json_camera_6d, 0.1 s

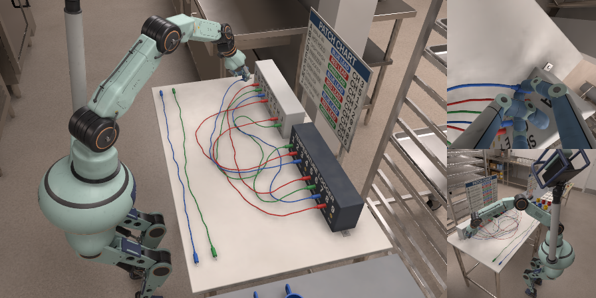R 92 -313 1759, 42 58 70, 87 -47 -13, 17, tips 0 28 101, 11 2 143, -11 1 143. Base. Camera 1037, 0 -73 -68
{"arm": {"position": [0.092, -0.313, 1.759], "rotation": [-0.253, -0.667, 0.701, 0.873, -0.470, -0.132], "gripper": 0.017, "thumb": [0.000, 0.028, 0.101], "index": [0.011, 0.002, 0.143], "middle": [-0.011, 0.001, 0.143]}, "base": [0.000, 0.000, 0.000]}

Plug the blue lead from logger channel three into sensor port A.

{"arm": {"position": [0.102, -0.311, 1.765], "rotation": [-0.254, -0.667, 0.701, 0.873, -0.471, -0.132], "gripper": 0.002, "thumb": [0.000, 0.028, 0.101], "index": [-0.008, 0.000, 0.132], "middle": [0.007, 0.000, 0.132]}, "base": [0.000, 0.000, 0.000]}
